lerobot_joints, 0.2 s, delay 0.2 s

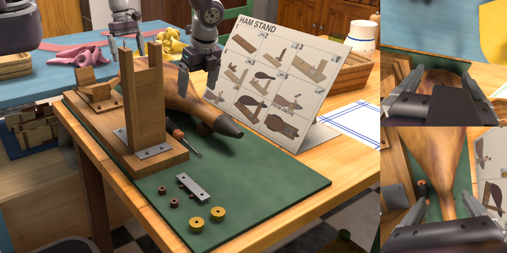R joints 1 56 32 64 23 31 68, 511 -147 893, -1 20 -98, 100 1 -1, 86. L joints 19 68 22 62 24 36 52, 507 284 864, 0 -24 -97, 100 2 0, 94. Torso joints 852. Base. Camera -22 -930 1310, 47 73 -50, 84 -55 -1
{"right_j1.pos": 0.6, "right_j2.pos": 56.0, "right_j3.pos": 32.1, "right_j4.pos": 63.7, "right_j5.pos": 23.4, "right_j6.pos": 31.0, "right_j7.pos": 68.4, "right_grip.pos": 91, "left_j1.pos": 18.5, "left_j2.pos": 67.6, "left_j3.pos": 21.9, "left_j4.pos": 61.5, "left_j5.pos": 23.6, "left_j6.pos": 35.5, "left_j7.pos": 52.5, "left_grip.pos": 100, "t1.pos": 851.5, "forward.pos": 0.0, "left.pos": 0.0, "turn_left.pos": 0.0}

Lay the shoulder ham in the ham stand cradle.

{"right_j1.pos": 2.3, "right_j2.pos": 62.5, "right_j3.pos": 33.0, "right_j4.pos": 56.8, "right_j5.pos": 35.7, "right_j6.pos": 34.3, "right_j7.pos": 56.1, "right_grip.pos": 91, "left_j1.pos": 16.4, "left_j2.pos": 72.4, "left_j3.pos": 21.8, "left_j4.pos": 58.3, "left_j5.pos": 25.0, "left_j6.pos": 33.8, "left_j7.pos": 53.0, "left_grip.pos": 100, "t1.pos": 851.5, "forward.pos": 0.0, "left.pos": -0.1, "turn_left.pos": 0.0}
